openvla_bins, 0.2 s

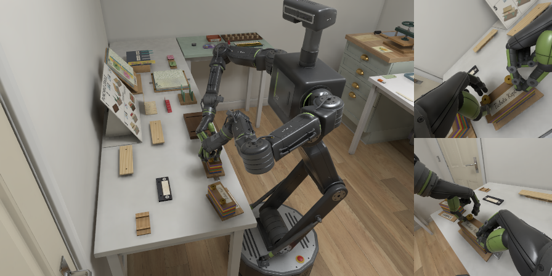R 25 29 1384, 43 90 -4, -79 35 -51, 0, tips 16 41 123, 23 50 125, 5 45 121, -10 41 61, -21 40 55. L 16 86 1305, -1 81 59, 99 -5 9, 27, tips 15 -26 124, 24 -68 125, 6 -68 125, -10 -41 66, -22 -39 60. Base. Camera 927, 1 -80 -60

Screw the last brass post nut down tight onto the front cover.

128 128 128 128 128 128 0 128 128 128 128 128 128 128 128 128 128 128 128 128 128 128 127 127 128 128 77 90 72 128 128 128 128 128 128 128 128 128 128 128 128 128 128 128 128 128 128
